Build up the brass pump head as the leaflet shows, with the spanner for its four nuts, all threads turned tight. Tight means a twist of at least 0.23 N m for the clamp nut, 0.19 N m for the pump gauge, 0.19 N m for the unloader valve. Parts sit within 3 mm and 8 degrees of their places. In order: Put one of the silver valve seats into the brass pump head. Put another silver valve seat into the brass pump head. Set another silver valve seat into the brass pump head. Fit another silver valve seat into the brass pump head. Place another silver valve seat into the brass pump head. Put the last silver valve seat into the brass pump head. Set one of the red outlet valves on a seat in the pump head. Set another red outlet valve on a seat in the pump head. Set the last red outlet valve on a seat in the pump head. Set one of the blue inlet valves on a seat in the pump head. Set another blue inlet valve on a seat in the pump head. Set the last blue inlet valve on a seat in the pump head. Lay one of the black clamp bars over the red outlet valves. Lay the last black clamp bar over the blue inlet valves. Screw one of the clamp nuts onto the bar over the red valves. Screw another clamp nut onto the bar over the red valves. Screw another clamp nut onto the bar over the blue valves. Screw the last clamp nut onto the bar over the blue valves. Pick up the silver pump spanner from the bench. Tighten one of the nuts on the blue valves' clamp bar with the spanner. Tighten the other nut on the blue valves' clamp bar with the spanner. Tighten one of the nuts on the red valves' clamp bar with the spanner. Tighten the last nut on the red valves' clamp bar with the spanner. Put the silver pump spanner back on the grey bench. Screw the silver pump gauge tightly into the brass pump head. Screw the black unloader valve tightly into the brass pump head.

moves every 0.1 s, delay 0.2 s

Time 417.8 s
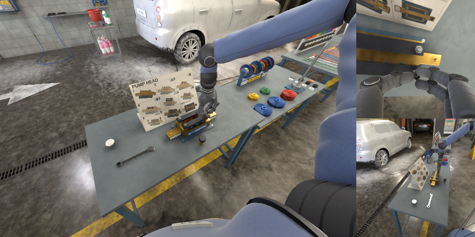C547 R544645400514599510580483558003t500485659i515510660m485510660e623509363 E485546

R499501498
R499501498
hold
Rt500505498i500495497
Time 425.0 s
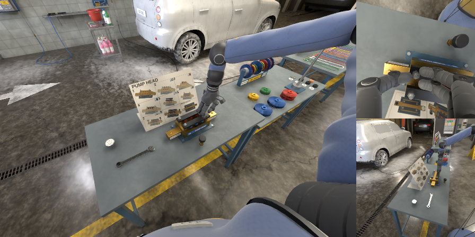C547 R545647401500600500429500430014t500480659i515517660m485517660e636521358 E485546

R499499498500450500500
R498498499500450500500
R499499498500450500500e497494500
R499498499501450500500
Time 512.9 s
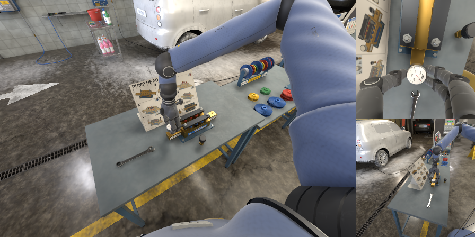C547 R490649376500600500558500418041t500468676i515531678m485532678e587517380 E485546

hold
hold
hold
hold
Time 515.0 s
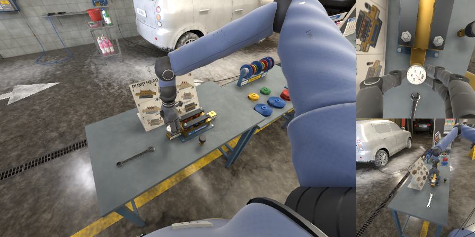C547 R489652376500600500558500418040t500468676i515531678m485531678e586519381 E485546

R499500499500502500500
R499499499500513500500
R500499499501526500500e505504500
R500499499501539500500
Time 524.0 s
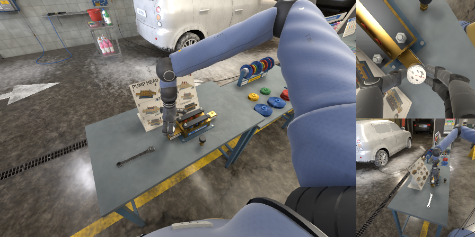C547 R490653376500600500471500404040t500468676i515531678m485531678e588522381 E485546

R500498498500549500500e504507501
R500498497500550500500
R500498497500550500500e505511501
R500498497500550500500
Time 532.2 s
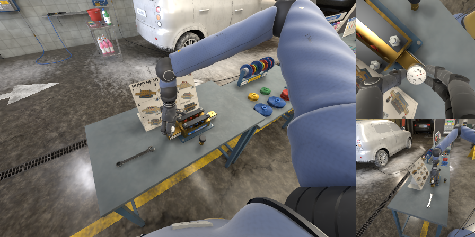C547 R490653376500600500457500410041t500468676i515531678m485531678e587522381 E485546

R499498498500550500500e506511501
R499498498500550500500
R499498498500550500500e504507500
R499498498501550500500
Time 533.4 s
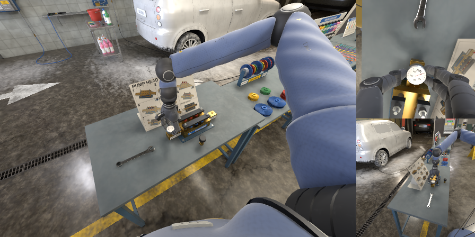C547 R490653375500600500443500582041t500468676i515531678m485531678e590530382 E485546

R499498498501501500500t500498500i500503500m500503500
Rt500497500i500504500m500504500
Rt500497500i500504500m500504500
hold
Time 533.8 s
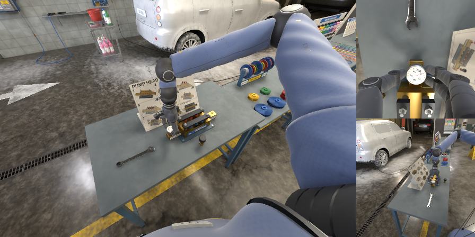C547 R490653375500600500452500588045t500465677i515533678m485533678e590530382 E485546

Rt500498500i500502500
Rm500501500
Ri500501500
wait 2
R500499499500485500500
R500499499500470500500e501495499
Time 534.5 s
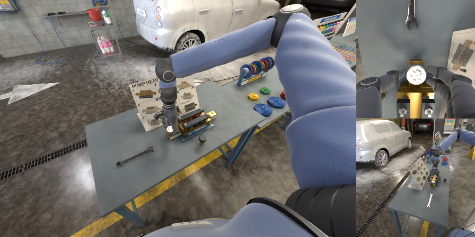C547 R490653375500600500452500588052t500462677i515537678m485537678e590530382 E485546

R500498500500459500500
R500498500500454500500
R500499499500451499500e499493499
R500499499500450499500
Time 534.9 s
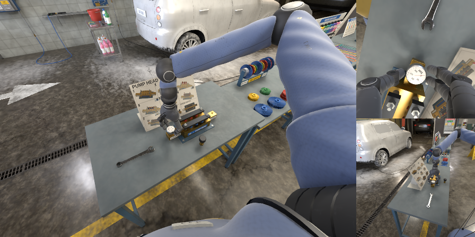C547 R490653376500600500419500559052t500462677i515537678m485537678e590529382 E485546

R499498500500450500500e498490498
R499498500500450500500
R500498500500450500500
R499499499500450500500e498493499
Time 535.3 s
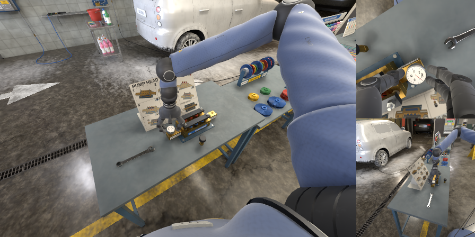C547 R490653376500600500400500491052t500462677i515537678m485537678e589525382 E485546

R499499500500450500500
R499499500501450500500
R498498499500450500500e497492499
R499498499500450500500
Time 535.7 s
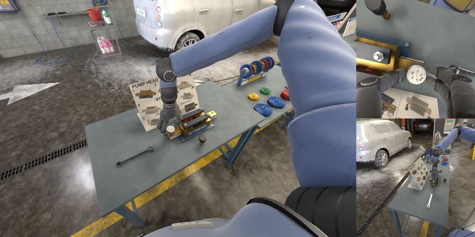C547 R490653376500600500431500427052t500462677i515537678m485537678e587521381 E485546

R499498499500450500500e495490498
R498500498500451500500
R498499499501451500500
R499498499501450500500e496490498
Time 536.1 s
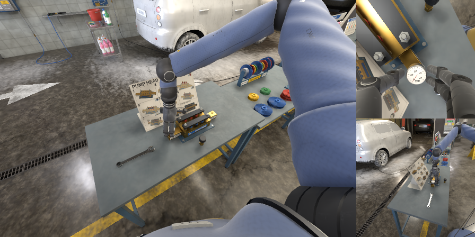C547 R490653376500600500496500400052t500462677i515537678m485537678e586517380 E485546

R499498498500450500500
R499498498500450500500
R498499498500450500500e494491498
R499499498500450500500
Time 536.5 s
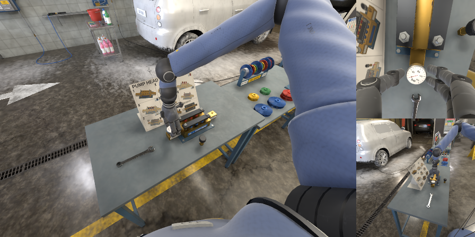C547 R490653376500600500563500422052t500462677i515537678m485537678e583513380 E485546

R499499498500450500500
R499498498500450500500e496492498
R500498498501451500500
R499499498500451500500e494490498
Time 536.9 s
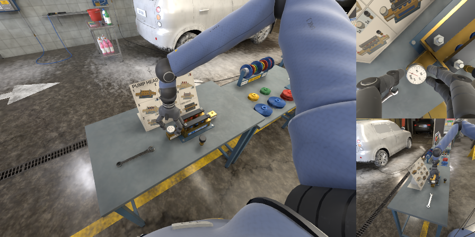C547 R489653376500600500599500483052t500462677i515537678m485537678e581509379 E485546

R500499498500450500500
R500498498500450500500
R500498498500450500500e495491497
R500499498500450500500
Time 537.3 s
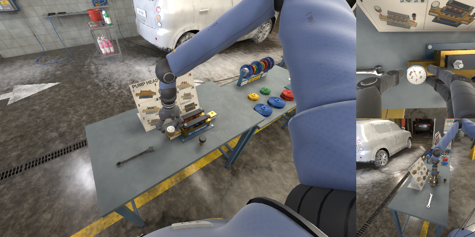C547 R489653376500600500586500552052t500462677i515537678m485537678e578504378 E485546

R500499498500452500500t500505500i500495500m500495500
R500499499500457500500e506508502
R500499499500466500500t500505500i500495500m500495500
R500499499500481500500t500505500i500499500m500499500
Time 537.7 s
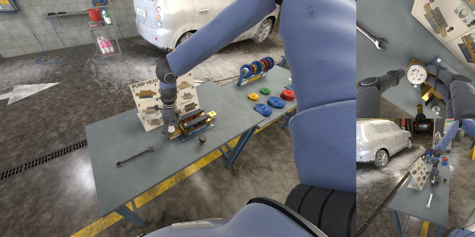C547 R490653375500600500532500595048t500464677i515535678m485535678e575500377 E485546

Rt500501500i500499500m500499500
Rt500506499i500494499m500495499
R499498499501505500500t500511496i500490497m500490497
R499499499501517500500t500515496i500487497m500488497
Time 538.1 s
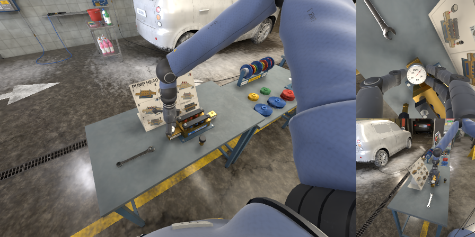C547 R490653375500600500509500600044t500467677i515533678m485533678e577502377 E485546

R499499499500531500500
R498498499500542500500t500515496i500488497m500488497
R498498500500548500500
R498498500500549500500e507512503
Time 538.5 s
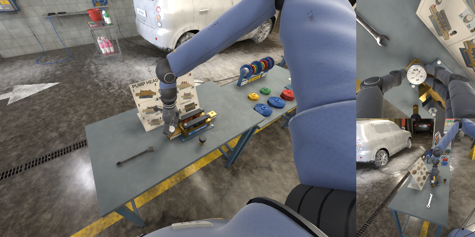C547 R490653375500600500538500592040t500469676i515531678m485532678e578503378 E485546

R499498500500550500500
R499498500500550500500
R499498500500550500500e506510502
R499498500501550500500
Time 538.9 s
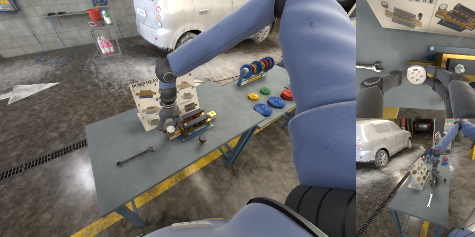C547 R489653376500600500589500545040t500469676i515531678m485531678e580508379 E485546

R499498500501550500500
R499498500500550500500
R499498500500550500500e506511502
R500498500500550500500
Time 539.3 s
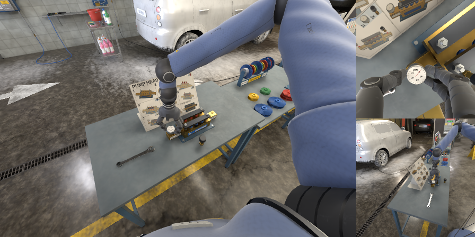C547 R489653376500600500597500475040t500469676i515531678m485531678e583513380 E485546

R500498500500550500500e506510501
R500498499500550500500
R500498499500550500500
R500498499500550500500e506509501
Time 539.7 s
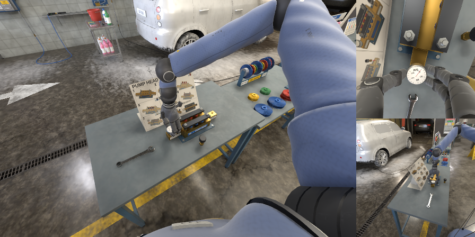C547 R489653376500600500556500417040t500469676i515531678m485532678e585517381 E485546

R500498499500550500500
R500498499500549499500
R500498499500548500500e503504500
R500498498500547500500e502498499
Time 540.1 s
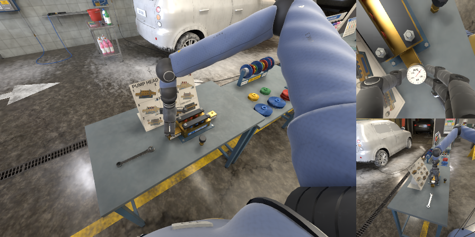C547 R490653376500600500488500401040t500469676i515531678m485531678e587521381 E485546

R500498498500547500500
R500498498500548500500
R500498498500550500500e505510501
R499498498500550500500
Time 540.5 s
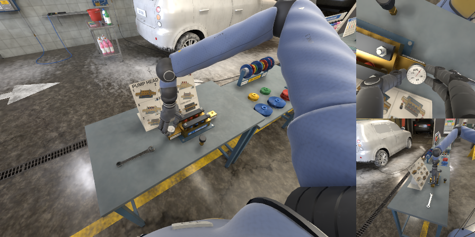C547 R490653376500600500428500430040t500469677i515531678m485531678e588522381 E485546

R499498498500550500500e504510501
R499498498500550500500
R499498498500550500500e504508500
R499498498500550500500
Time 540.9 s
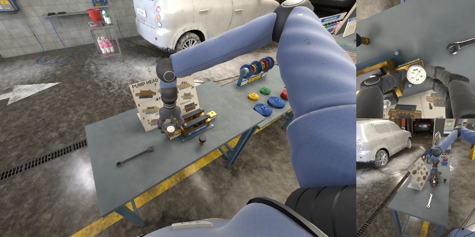C547 R490653376500600500400500495040t500469677i515531678m485531678e589526382 E485546

R499498498501550500500
R498498498500548500500e504509501
R498498498500543500500
R498498499500534500500t500510497i500492498m500492498
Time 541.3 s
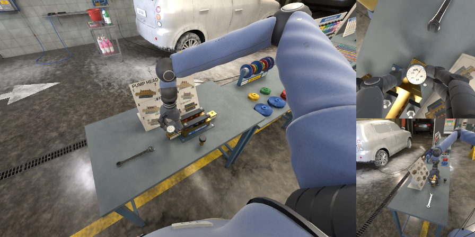C547 R490653376500600500421500562040t500469677i515531678m485531678e590529382 E485546

R499498499501519500500t500502500i500498500m500498500
R499498499501507500500t500499500i500501500m500501500
Rt500498500i500503500m500503500
Rt500497500i500504500m500504500
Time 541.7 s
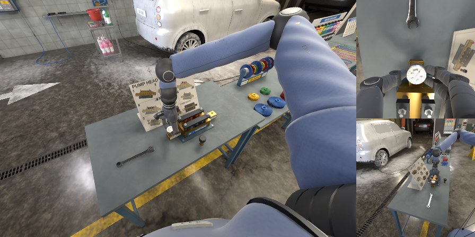C547 R490653375500600500452500588042t500467677i515532678m485532678e590532382 E485546

Rt500495500i500505500m500505500
Rm500503500
Ri500502500
hold
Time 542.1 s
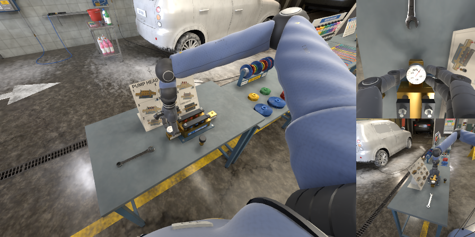C547 R490653376500600501452500588050t500463677i515536678m485536678e590532382 E485546

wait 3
R499499499500486500500e502496499
R500499499500470500500
R500498499500458500500
R500498499500453500500e501494499
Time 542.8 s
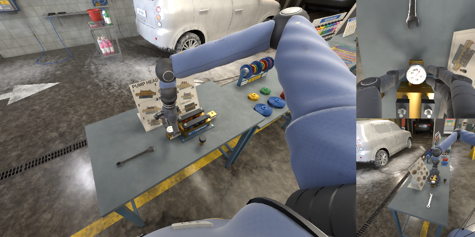C547 R490653375500600500446500584053t500461677i515537678m485537678e590531382 E485546

R500499499500451500500
R499499499500450500500e498493499
R499499499500450499500
R499498500500450499500e498491499
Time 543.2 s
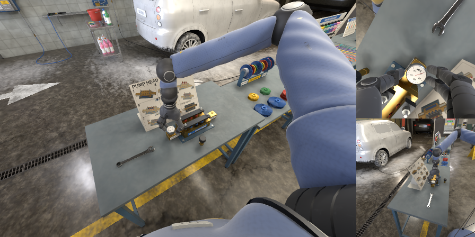C547 R490653376500600500406500535053t500461677i515537678m485537678e590529382 E485546

R499498499500450500500
R499499499500450500500e499493499
R499499499500450500500
R498498500500450500500e497491499
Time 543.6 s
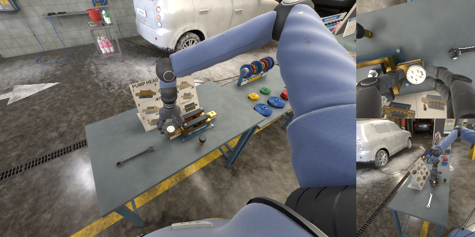C547 R490653376500600500407500464053t500461677i515537678m485537678e589525382 E485546

R499499500500450500500
R499498499501450500500
R499499499501450500500e497491498
R499498499500450500500
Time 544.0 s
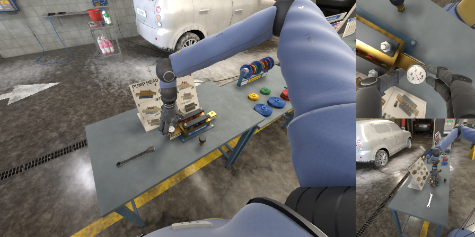C547 R490653376500600500454500411053t500461677i515537678m485537678e587521381 E485546

R498498499500450499500
R498498498500450500500e495492499
R498499498500450500500
R499499498500450500500
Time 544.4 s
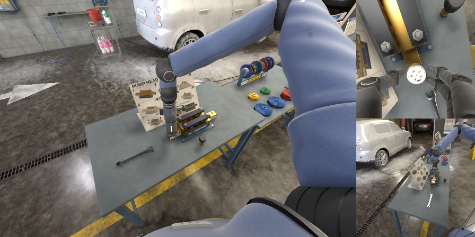C547 R490653376500600500524500403053t500461677i515537678m485537678e585517381 E485546

R499499498500450500500e496492498
R499499498500450500500
R499498498500450500500e496491498
R500499498500450500500
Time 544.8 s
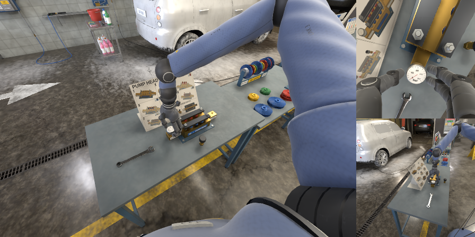C547 R489653376500600500582500443053t500461677i515537678m485537678e583513380 E485546

R500499498500450500500e494489497
R499499498500450500500
R499498498501450500500
R499498497500450500500t500502500i500499500m500499500e496491498
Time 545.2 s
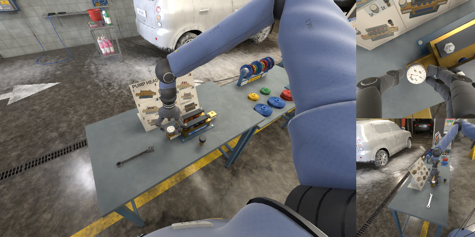C547 R489653376500600500599500511053t500461677i515537678m485537678e580508379 E485546

R501499498500454500500t500506500i500495500m500495500e504504501
R500498499500459500500e508510502
R500499499500472500500t500506500i500495500m500495500
R499499499500487500500t500506500i500500499m500495500
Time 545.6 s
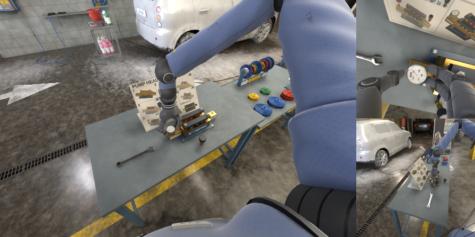C547 R489653375500600500569500573050t500463677i515536678m485536678e578505378 E485546

Rt500502499i500498499m500499499
Rt500510497i500492498m500493498
R499499499500509500500t500518494i500484496m500486496
R499499499500522500500t500523492i500481495m500482495
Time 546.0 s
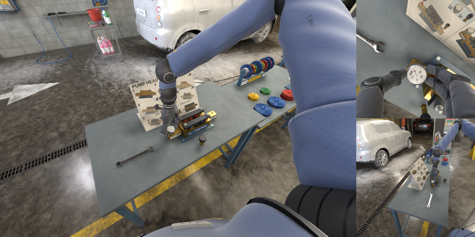C547 R489653375500600500548500588043t500468677i515534678m485532678e579507378 E485546

R499498499500535500500t500522492
R499498499500544500500t500522492i500482495m500482495
R499498500500549500500e508513503
R499498500500551500500
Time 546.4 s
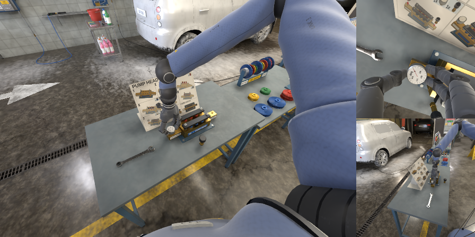C547 R489653375500600500570500571040t500469676i515532678m485531678e581509379 E485546

R499498500500551500500e506510502
R499498499500550500500
R500498499501550500500
R500498499500550500500e507511501
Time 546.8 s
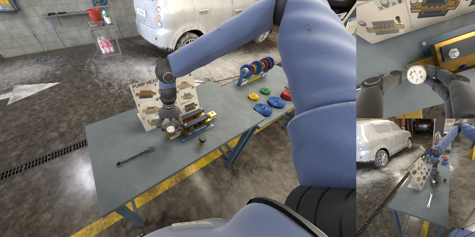C547 R489654376500600500600500507040t500469676i515532678m485531678e583514380 E485546

R500498499500550500500
R500498499500550500500
R500498499500550500500e507512502
R500498499500550500500
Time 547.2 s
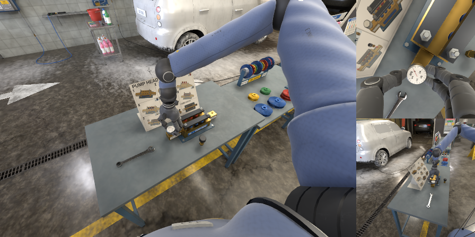C547 R489653376500600500580500440040t500469676i515532678m485531678e585517381 E485546

R500498499500550500500e506510501
R500498498500550500500
R500498498500549500500e502500499
R500498498500548500500
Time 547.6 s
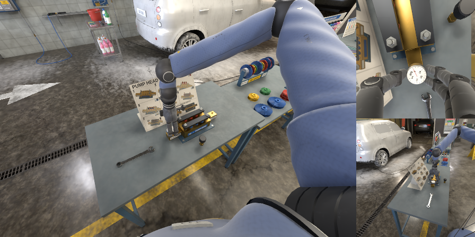C547 R490654376500600500521500402040t500469676i515532678m485531678e587522381 E485546

R500498498500547500500e503504500
R500498498500548500500
R500498498500550500500
R500498497500550500500e505509500
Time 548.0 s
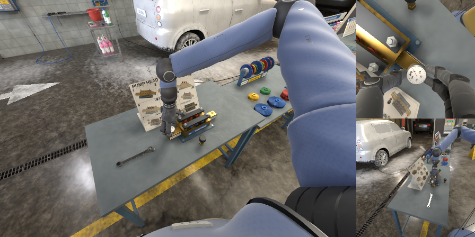C547 R490653376500600500453500412040t500469676i515531678m485531678e588523381 E485546

R500498497500550500500
R499498497500550500500
R499498497500550500500e505511501
R499498497500547500500
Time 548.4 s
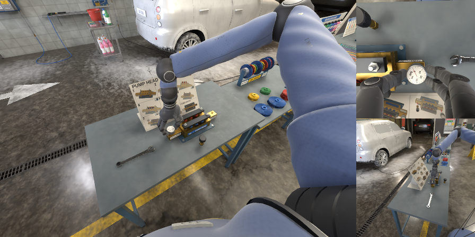C547 R490653376500600500407500464040t500469676i515531678m485531678e589526382 E485546

R499498497500542500500
R499498498500536500500e501501500
R499498498500532500500e499494499
R499498498500530500500
